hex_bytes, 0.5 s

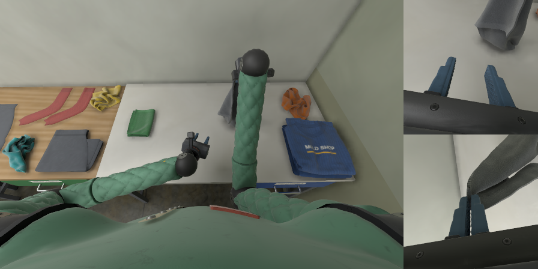R 161 478 579, -1 78 62, 17 62 -77, 4. L 3 669 394, 30 47 83, 94 1 -34, 44. Base. Head 0 58. Camera 1675, 0 85 52, 100 0 0

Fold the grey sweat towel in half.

50079D5D39208489B7F147E18F574E8D490F790998800800800800800
